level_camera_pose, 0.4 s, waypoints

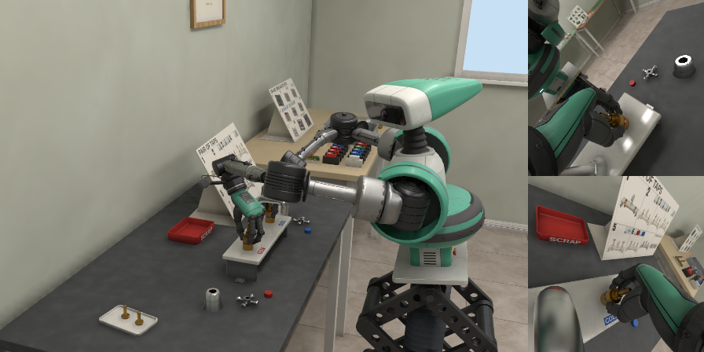R 38 707 1686, 0 100 0, -46 0 89, 21, tips 17 29 124, 25 65 126, 6 64 125, -10 43 56, -22 42 51. L -34 707 1485, -1 100 0, -74 0 67, 20, tips 14 -30 123, 24 -63 124, 6 -68 125, -10 -43 56, -22 -42 51. Base. Camera 812, 1 33 94, 100 -2 0
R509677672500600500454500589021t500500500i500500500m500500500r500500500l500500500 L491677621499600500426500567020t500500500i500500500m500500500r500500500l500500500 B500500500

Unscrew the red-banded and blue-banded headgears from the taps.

R509677671500600500430500571006t499522492i497485495m500489496 L492677622499600500410499543005t505465484i497515495m499521490
